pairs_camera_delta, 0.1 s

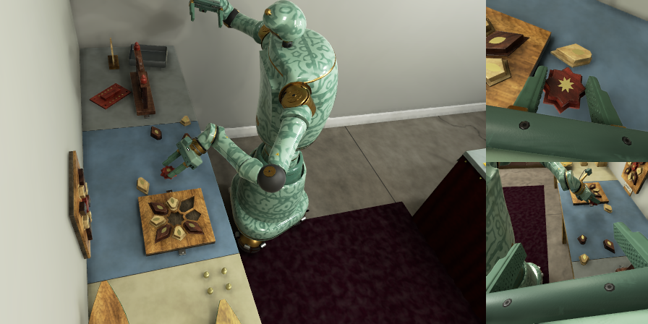R -149 -582 1557, 7 95 -31, -90 -7 -43, 110. L -273 25 1394, -80 59 12, -44 -71 55, 49. Base. Camera 1161, 14 -67 -73

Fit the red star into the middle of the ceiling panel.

R: position x=+0 y=+0 z=+0 | L: position x=+14 y=+39 z=-33 rotation rx=+0.5 ry=-2.6 rz=-3.0 grip=-10
